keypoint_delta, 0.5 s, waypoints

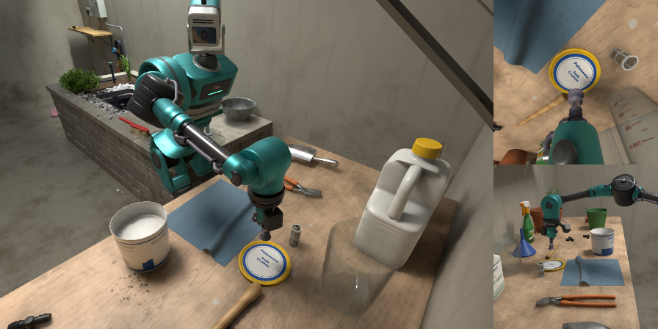R 56 427 386, 6 100 -4, 92 -4 40, 40. Camera 505, 2 54 84, 100 -4 0

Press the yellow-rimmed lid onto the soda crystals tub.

R503521494501500499502499495
